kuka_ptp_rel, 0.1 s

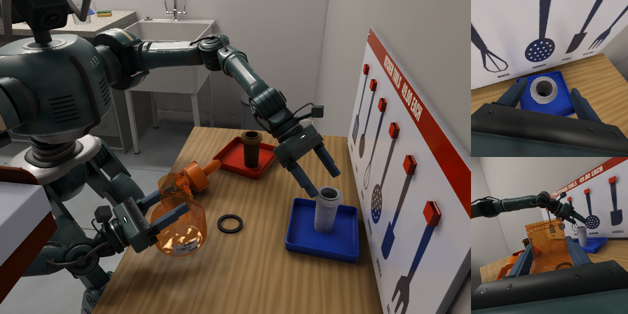R joints 43 58 -68 106 29 29 -147, 486 -101 125, 45 86 23, 89 -46 -1, 62. L joints 99 16 -109 57 -104 40 43, 748 92 141, 73 -16 -66, -21 -98 0, 85. Torso joints 300. Base. Camera 880 -526 604, -42 72 -55, 87 49 -1

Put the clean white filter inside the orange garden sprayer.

R: GRIP(35.4)
L: PTP_REL {A1 -0.83, A2 -0.54, A3 0.29, A4 -1.90, A5 0.74, A6 -0.54, A7 -1.64}
L: GRIP(82.0)
